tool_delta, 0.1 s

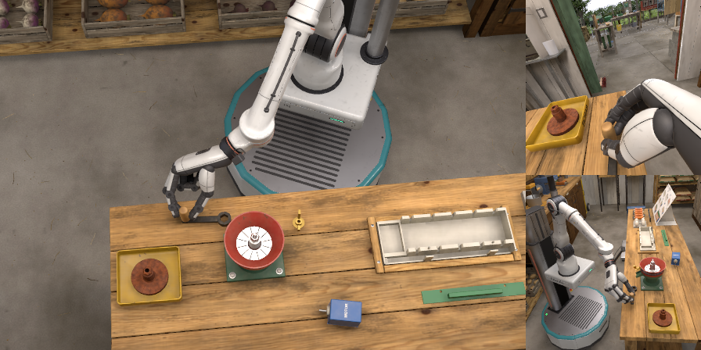R -155 1712 654, -18 68 -71, -97 0 25, 18, tips 22 48 176, 34 88 178, 9 86 177, -14 57 87, -30 57 79. Base. Camera 1764, 2 91 40, 100 -3 0

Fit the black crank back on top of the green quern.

R506500495500500500485t502521493i498489496m500492497r499501496l500500497 B500500500
